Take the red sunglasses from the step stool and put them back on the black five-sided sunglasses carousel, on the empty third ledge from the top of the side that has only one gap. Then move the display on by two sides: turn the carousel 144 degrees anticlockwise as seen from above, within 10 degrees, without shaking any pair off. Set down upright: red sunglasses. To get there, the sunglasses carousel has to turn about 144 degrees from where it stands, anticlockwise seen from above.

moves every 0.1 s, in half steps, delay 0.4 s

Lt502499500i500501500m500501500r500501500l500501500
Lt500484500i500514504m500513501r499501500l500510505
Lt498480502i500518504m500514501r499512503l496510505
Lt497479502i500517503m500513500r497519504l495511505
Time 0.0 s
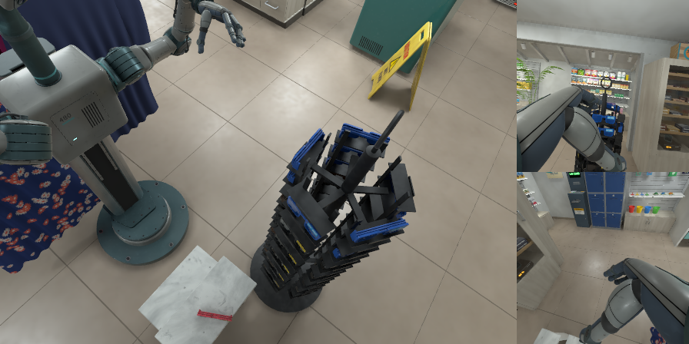C560 R332646278558579478438525426093t515490622i521603619m504605623r487605619l472601598e390639338 L483639425505551414414546522093t515510622i521397619m504395623r487394619l472398598e433702508

Lt499484501i500508501m500508499r497519503l497516505
Lt500489500i500503500r499519502l498516504
Li500501500r501519500l500516503
Lt501495499r502518499l502515501
Lt501495499r502518497l504515500
Lt501495498r502518496l505514499
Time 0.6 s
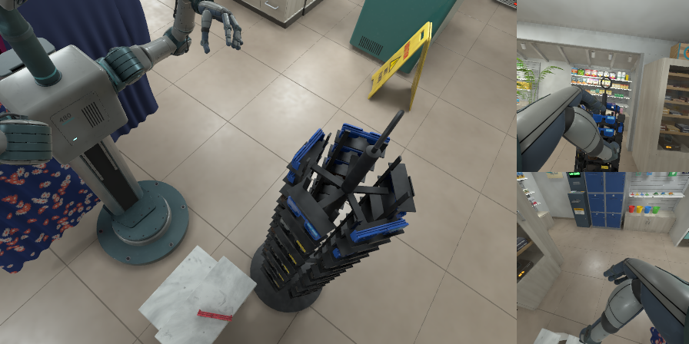C560 R332646278558579478438525426093t515490622i521603619m504605623r487605619l472601598e390639338 L483639425505551414414546522060t513488624i521415623m504410623r485411623l467412605e433702508

Lr502517495l506514498
Lr502517493l506513496
Lr502516492l506513496
Ll504509496
L497506488501504497500r502510493l503509496
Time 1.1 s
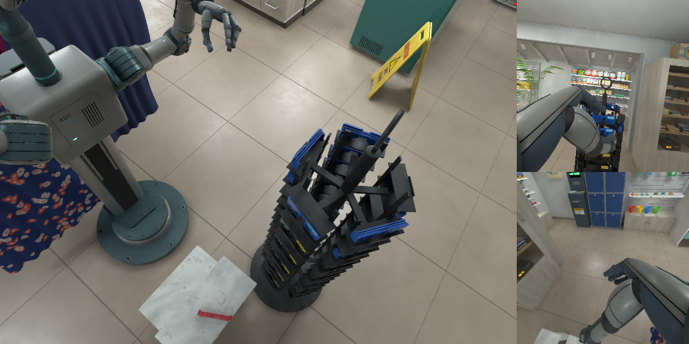C560 R332646278558579478438525426093t515490622i521603619m504605623r487605619l472601598e390639338 L483639425505551414414546522048t515478623i521416623m504412623r487439621l470437607e433702508

L489514468504510494500r502509493l504508495
L484526446507518491500l504508495
L479536424508524488500r501506495l504506495
L477542414509528485500r500503496l503505496
L477546410508530484500r500502496l503503497
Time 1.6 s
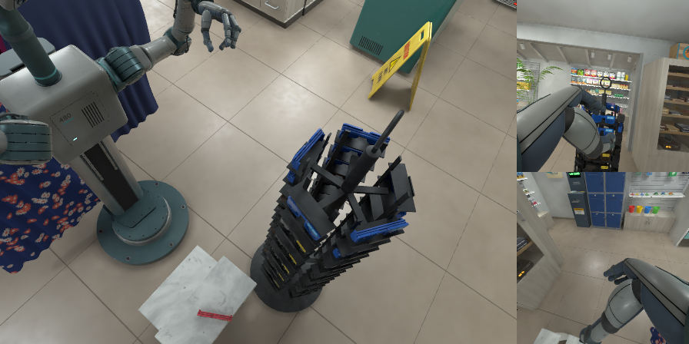C560 R332646278558579478438525426093t515490622i521603619m504605623r487605619l472601598e390639338 L483639424504552414415546524047t515476622i521416623m504412623r489460612l477455602e433702507

L480548411507530482500r500502497l502502497
L484550409507532480500r500502496
L488552414507530480500r500502496l502501497
L491554412504530479500l503502497
L495554415501528478500r500501496l503502497
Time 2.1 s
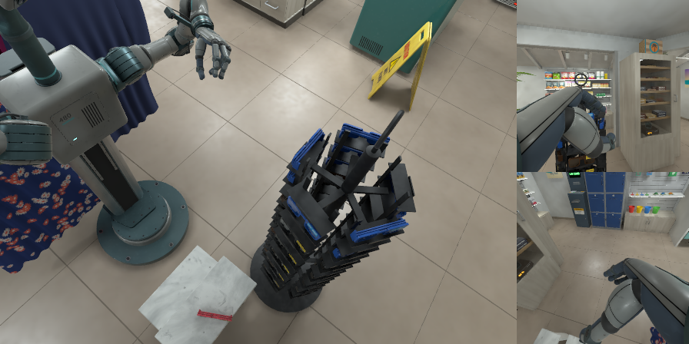C560 R332646278558579478438525426093t515490622i521603619m504605623r487605619l472601598e390639338 L477649404492558419429553545047t515476622i521416623m504412623r491469603l480464596e436700506

L500554422501526478500r500501496l503502497
L504552431502524480500l503501497
L505546439500520480500r501501496l503501497
L506542448499518483500r501501496l503501497
L507540454499514483500r500501496l503501497
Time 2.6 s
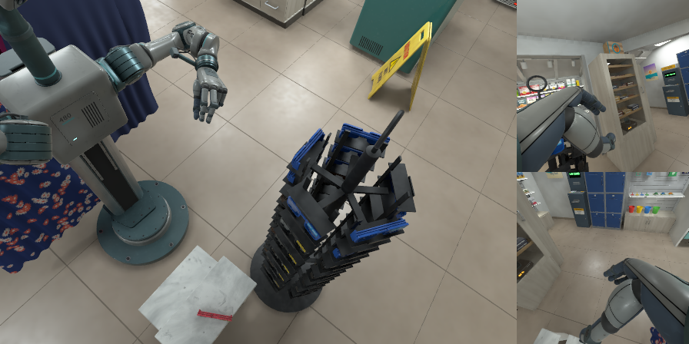C560 R332646278558579478438525426093t515490622i521603619m504605623r487605619l472601598e390639338 L473664380482565426456562565047t515476622i521416623m504412623r491472598l481467592e446691503

L510538457499512483500r500501496l502501497
L511538459499512483500r500501496l502501497
L511540459497512484500r500501496l502501497
L512544456497512482500r500501496l503500497
L517552452497514477500r500501496l503500497
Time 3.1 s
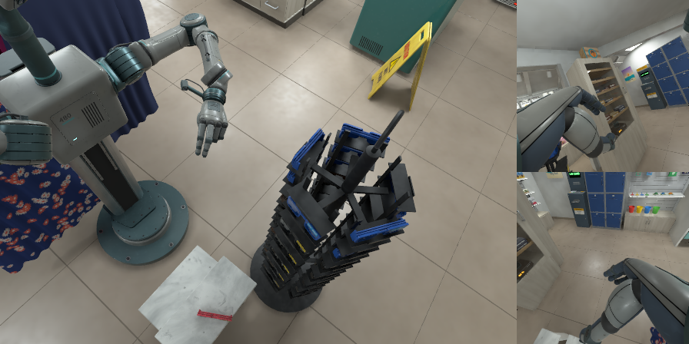C560 R332646278558579478438525426093t515490622i521603619m504605623r487605619l472601598e390639338 L475677364481569430481567572047t515476622i521416623m504412623r492473592l481469588e455679495

L521560448498514475500r500500496l503500497
L525568442497512471500r500500496l502500497
L527576441495510467500r500500496l502500497
L527580441495506467500r499500496l502500496
L526584439497502467500r499500496l503500496
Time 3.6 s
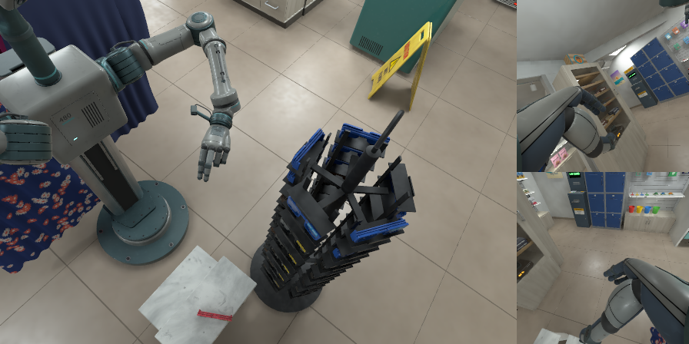C560 R332646278558579478438525426093t515490622i521603619m504605623r487605619l472601598e390639338 L478689352484571432502570572047t515476622i521416623m504412623r492474587l481470584e464671484

L522584439499496466500r499500496l503500496
L516584439499492466500l503501496
L509584438502488464500l502500496
L500580437506484467500l502500496
L487578434508482468500l502500496
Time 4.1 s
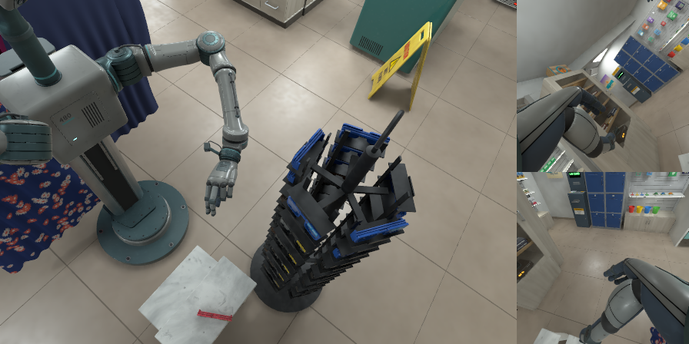C560 R332646278558579478438525426093t515490622i521603619m504605623r487605619l472601598e390639338 L486711335499572430528567569047t515476622i521416623m504412623r492475580l481471579e473678466

L478574433511480469500l503500496
L470570433514478472500
L460566430517476473500
L454558431520476474500
L446556427521476478500
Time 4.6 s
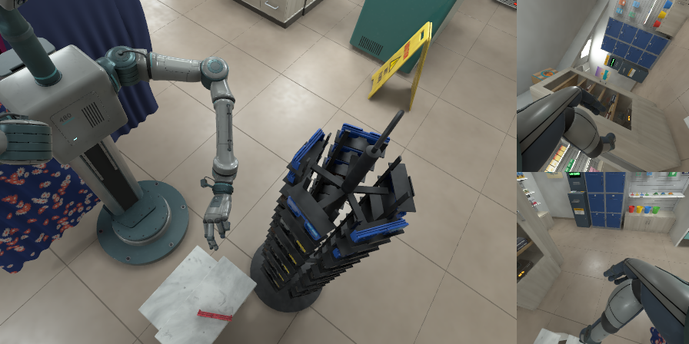C560 R332646278558579478438525426093t515490622i521603619m504605623r487605619l472601598e390639338 L488733318528570435539554575047t515476622i521416623m504412623r492475577l481471575e475690450

L441554427524476479500e457492373
L437554427525476481500e439496370
L436550429525478483500e422500372
L444538439522480486500e416504392
L449530452518484490500e421510416
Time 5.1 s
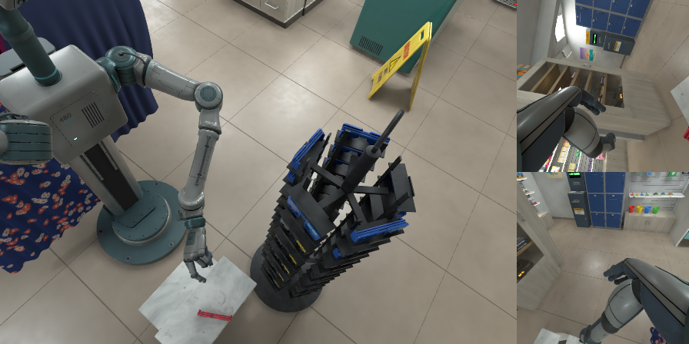C560 R332646278558579478438525426093t515490622i521603619m504605623r487605619l472601598e390639338 L478752299556570455532531589047t515476622i521416623m504412623r492475576l481472573e471693423

L466518466512490493500
L481508482507494497500
hold
hold
hold
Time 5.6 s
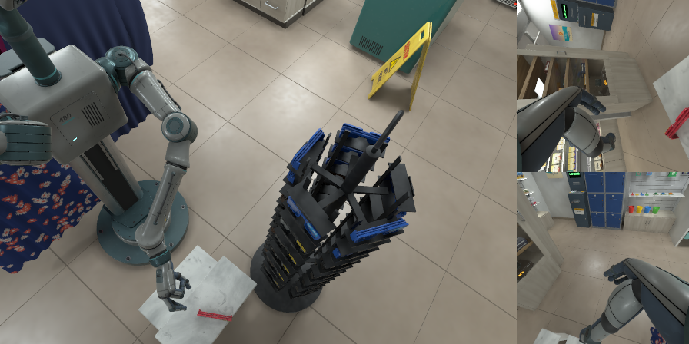C560 R332646278558579478438525426093t515490622i521603619m504605623r487605619l472601598e390639338 L463763283571568482517508598047t515476622i521416623m504412623r492475577l481472573e452695392

hold
R500504500 L499504498
R500512500e500510500 L500512500e500512500
R500522500e500522500 L500522500e501524502
R502532499e500532500 L502532499e501534502
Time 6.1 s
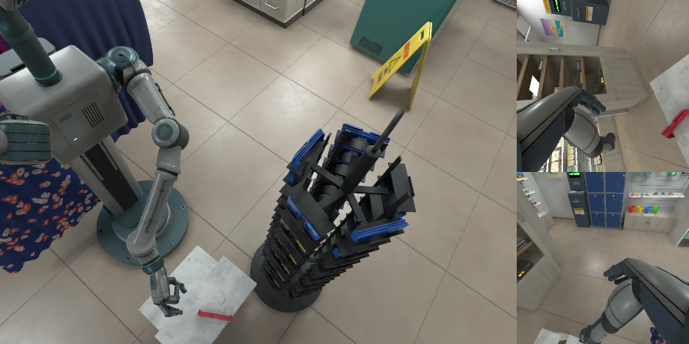C560 R332645278558579478438525426093t515490622i521603619m504605623r487605619l472601598e390639338 L461764281573567486514505599047t515476622i521416623m504412623r492475577l481472573e447695389

R502540499e502538499 L502540499e500540500
R500550500e504544498 L500550500e497544499
R500548500e502544499 L500548500e497544499
R500540500e500540500 L500540500e500540500
R500538500e500540500 L500538500e500540500
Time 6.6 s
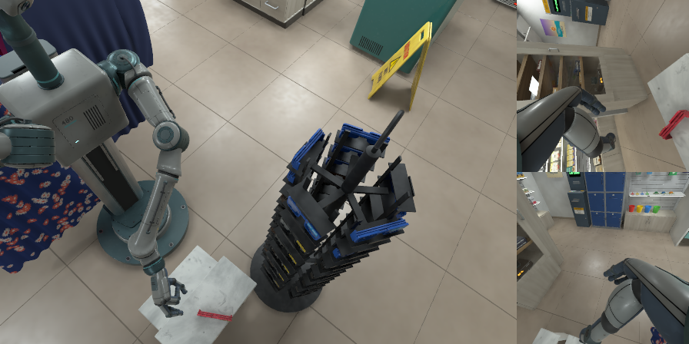C560 R332650278558579478438525426093t515490622i521603619m504605623r487605619l472601598e390643338 L461769281573567486515505599047t515476622i521416623m504412623r492475577l481472573e447700389

R500540500e500540500 L500540500e500540500
R500540500e498540501 L500540500e500540500
R500538500e498540501 L500540500e500540500
R500542500e500542500 L500542500e500542500
R500542500e500540500 L500542500e500542500
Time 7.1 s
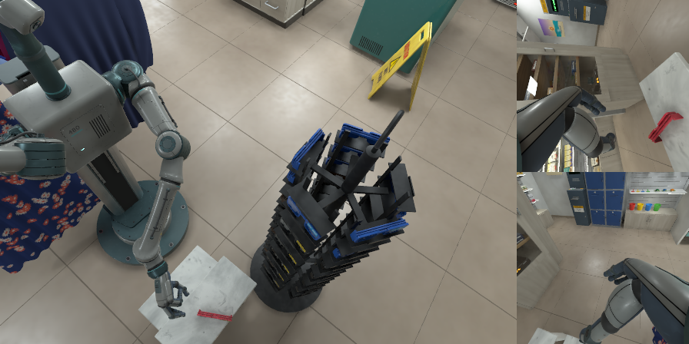C560 R332662278558579478438525426093t515490622i521603619m504605623r487605619l472601598e390655338 L461781281573567486515505599047t515476622i521416623m504412623r492475577l481472573e446712389

R500540500e500540500 L500540500e500540500
R500540500e500540500 L500540500e500540500
R500540500e500540500 L500540500e500540500
R500540500e500540500 L500540500e500540500
R500538500e500538500 L500536500e500538500
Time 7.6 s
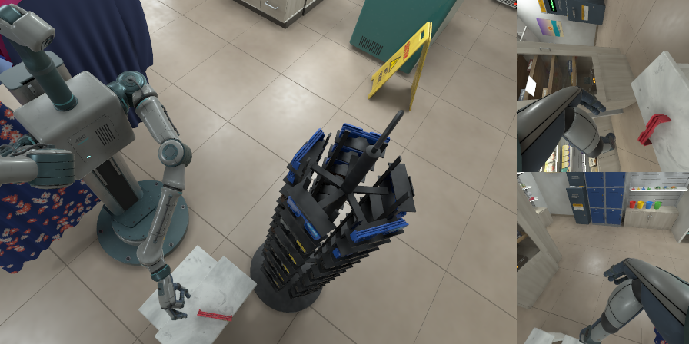C560 R332674278558579478438525426093t515490622i521603619m504605623r487605619l472601598e390666338 L461793281573567486515505599047t515476622i521416623m504412623r492475577l481472573e446723388

R500536500e500538500 L500536500e503538501
R500538500e500540500 L500540500e500540500
R500538500e500540500 L500540500e500538500
R500538500e500538500 L500538500e500538500
R498534501e498536501 L500532500e503536501
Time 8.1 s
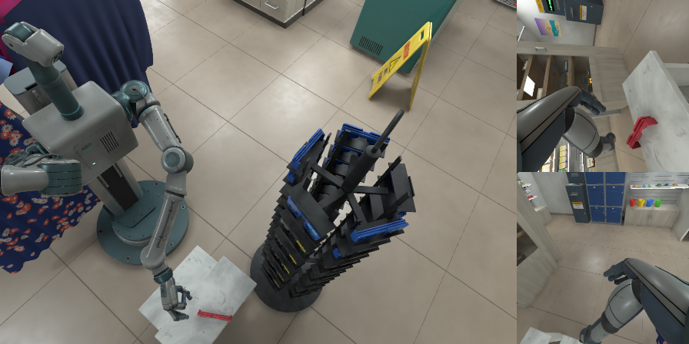C560 R332685278558579478438525426093t515490622i521603619m504605623r487605619l472601598e390677338 L461803280573567486515505599047t515476622i521416623m504412623r492475577l481472573e446734388

R498526501e496532502 L500526500e505530502
R500514500e496520502 L500514500e504518500
hold
hold
hold
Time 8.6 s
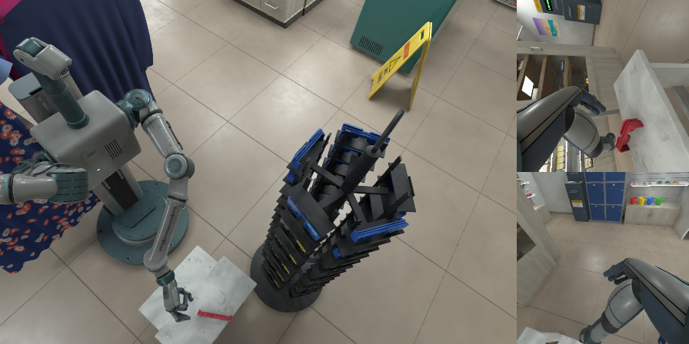C560 R332695278558579478438525426093t515490622i521603619m504605623r487605619l472601598e390688338 L461814281573567486515505599047t515476622i521416623m504412623r492475577l481472573e446745389

hold
hold
L507518501500502500500
L516536502500504500500
L522546501500504500500
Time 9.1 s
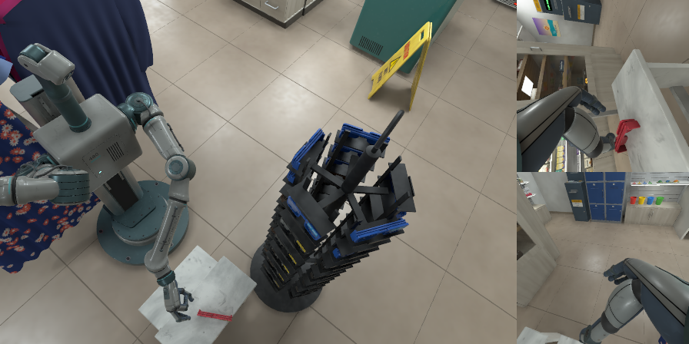C560 R332697278558578478438525426093t515490622i521603619m504605623r487605619l472601598e390690338 L461815281573567486515505599047t515476622i521416623m504412623r492475577l481472573e447747389

L526548500
L530544498
L529538497
L524532496
L518524497
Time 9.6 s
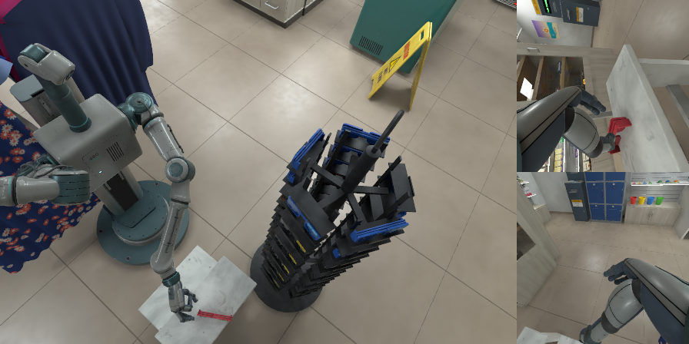C560 R332697278558579478438525426093t515490622i521603619m504605623r487605619l472601598e390690338 L464823281572567484517505598047t515476622i521416623m504412623r492475577l481472573e446751389

L513512499
hold
L500500500
hold
Lt500501500i500506500m500507500
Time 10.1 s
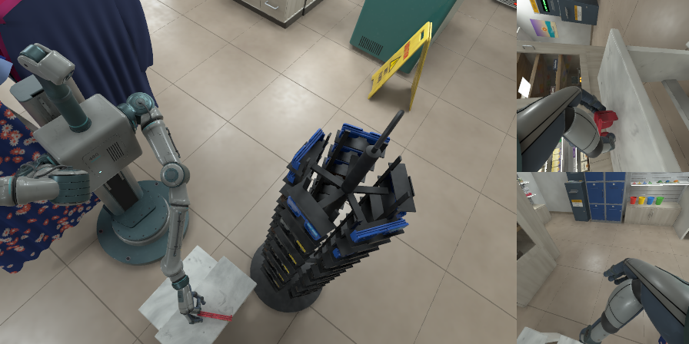C560 R332697278558579478438525426093t515490622i521603619m504605623r487605619l472601598e390690338 L471831280572567484517505598047t515476622i521416623m504412623r492475577l481472573e441758388

Lt500485500i501505501m500508501
Lt502476495i501505501m500508501
Lt503473491i500505500m500508500
Lt505474489i500508500m500509500
Lt505476487m500509499
Lt504476486i500507500m500509499
Lt503476485i499509500
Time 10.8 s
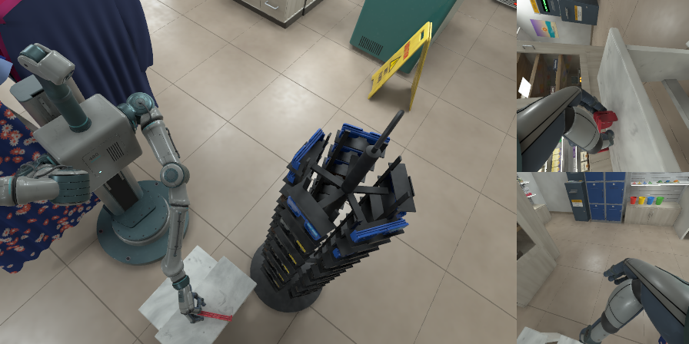C560 R332697278558579478438525426093t515490622i521603619m504605623r487605619l472601598e390690338 L471831280572567484517505598030t515465621i522421624m504420624r492475577l481472573e440758388

hold
Lt502478486i499511500m500510498
hold
hold
L501482502500502500500
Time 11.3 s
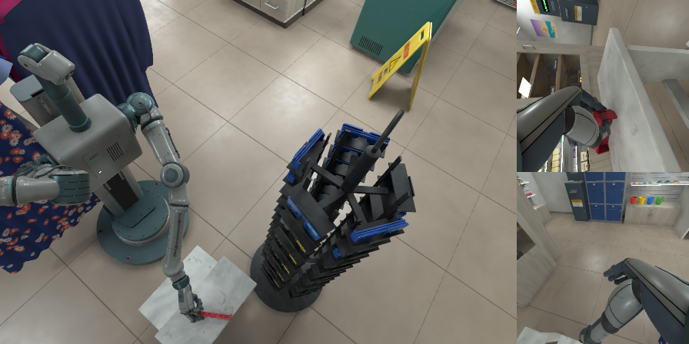C560 R332697278558579478438525426093t515490622i521603619m504605623r487605619l472601598e390690338 L471831280572567484517505598020t518454618i522418624m504421624r492475577l481472573e440758388

L500464506500506500500
L507466517500514500500
L507482527503522501500
L510490535503528501500e554462536
L511492537503530503500e550460536
L512496538503530503500e545474540
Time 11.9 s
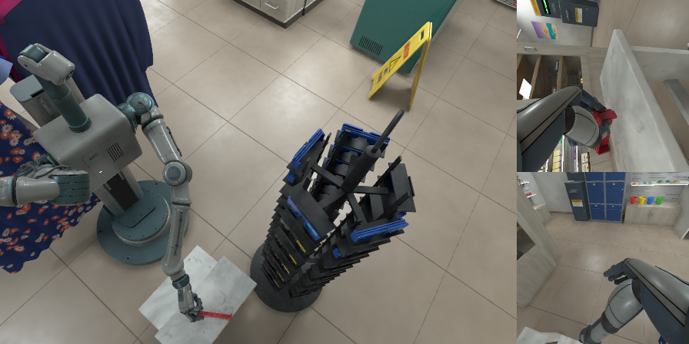C560 R332697278558579478438525426093t515490622i521603619m504605623r487605619l472601598e390690338 L471828280572567482519505598020t517454618i522418624m503421624r492475577l481472573e444755389

L513496540503530501500
L514496538501530502500
L515498537500530500500
L515498537500530500500
L517500536500530500500
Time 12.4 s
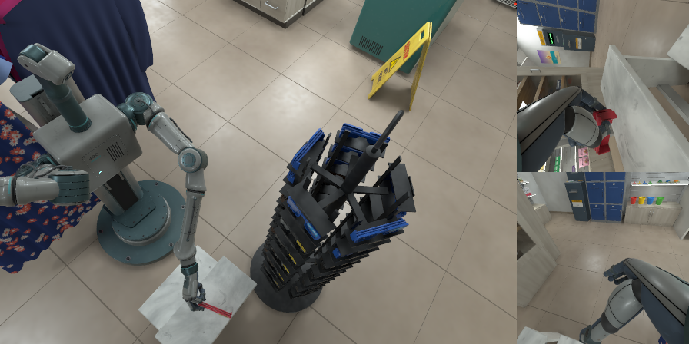C560 R332697278558579478438525426093t515490622i521603619m504605623r487605619l472601598e390690338 L473825289565569467543503590020t517454618i522418624m503421624r492475577l481472573e459746400

L517500534500530500500
L517502534500532500500
L518500533498532501500
L520502533500530500500
L519508531500526500500
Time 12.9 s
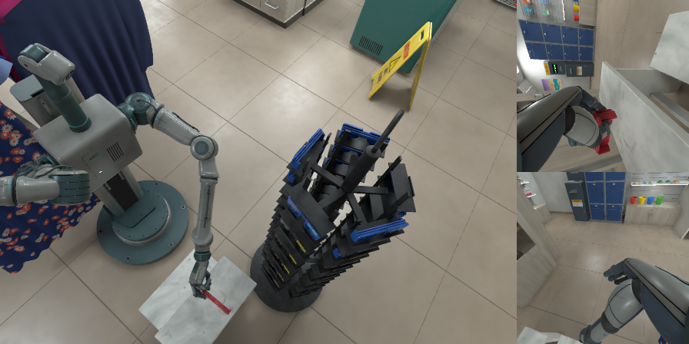C560 R332697278558579478438525426093t515490622i521603619m504605623r487605619l472601598e390690338 L477824299553569451567502575020t517454618i522418624m503421624r492475577l481472573e467745412

L513514525500522500500
L508522514500514500500
L504526505
L500520500
L500506500
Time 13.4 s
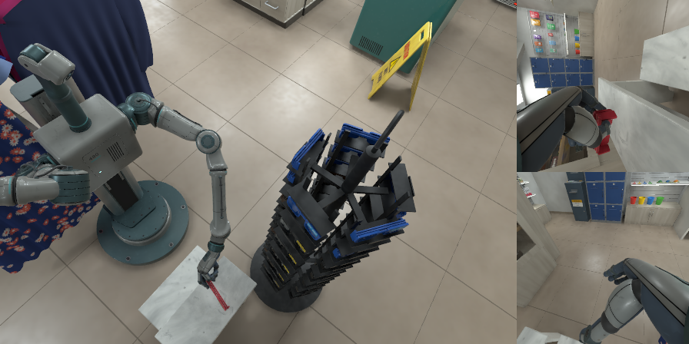C560 R332697278558579478438525426093t515490622i521603619m504605623r487605619l472601598e390690338 L481825308537569438585502553020t517454618i522418624m503421624r492475577l481472573e470747420

hold
hold
L500506500
L500512500501500497500
L498510501
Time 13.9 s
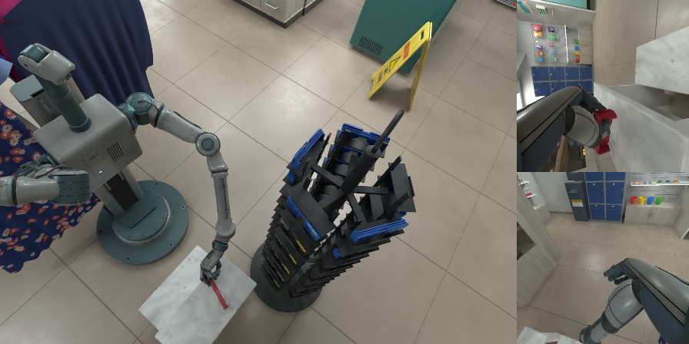C560 R332697278558579478438525426093t515490622i521603619m504605623r487605619l472601598e390690338 L482830309533569436588502547020t517454618i522418624m503421624r492475577l481472573e469751420

hold
hold
hold
L500502500
L500506500
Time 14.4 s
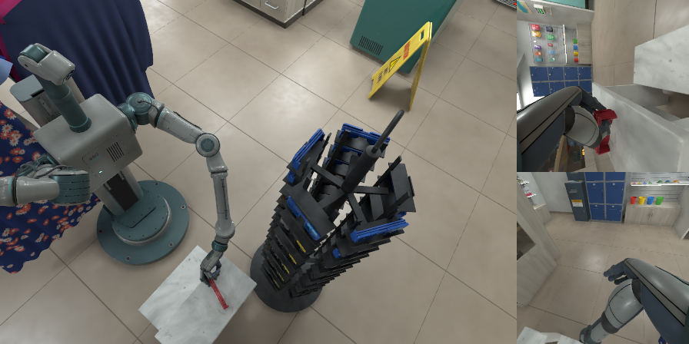C560 R332697278558579478438525426093t515490622i521603619m504605623r487605619l472601598e390690338 L482832310534569436588501548020t517454618i522418624m503421624r492475577l481472573e469752420

hold
hold
hold
L500502500
L500506500
hold
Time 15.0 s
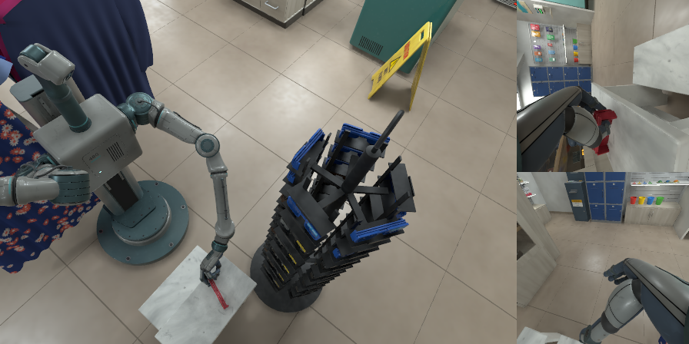C560 R332697278558579478438525426093t515490622i521603619m504605623r487605619l472601598e390690338 L481832310534569436588501548020t517454618i522418624m503421624r492475577l481472573e468752419

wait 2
Lt498520504i499495499m500490500
Lt501521503m500489500
Lt503524504i498495499m500488500
Lt500521501i500498499
Lt498510501i500502500m501500499
